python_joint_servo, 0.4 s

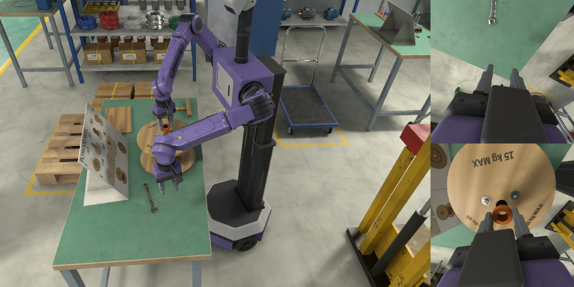R joints 145 -15 38 91 3 -62 140, 444 53 1071, 0 0 -100, -97 -24 0, 44. L joints 144 49 17 85 -29 -83 -57, 530 441 1077, 0 0 -100, -100 -2 0, 40. Torso joints 827. Base. Camera 676 1214 1981, -29 -70 -66, -93 36 3
right.servo_j([2.536, -0.257, 0.669, 1.595, 0.060, -1.089, 2.447])
right.gripper.move(0.044)
left.servo_j([2.509, 0.853, 0.292, 1.484, -0.512, -1.450, -0.997])
left.gripper.move(0.040)
torso.move(0.827)
base.move(0.000, 0.000, 0.000)

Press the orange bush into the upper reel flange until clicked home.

right.servo_j([2.518, -0.259, 0.665, 1.598, 0.041, -1.068, 2.446])
right.gripper.move(0.034)
left.servo_j([2.507, 0.852, 0.293, 1.483, -0.512, -1.449, -0.998])
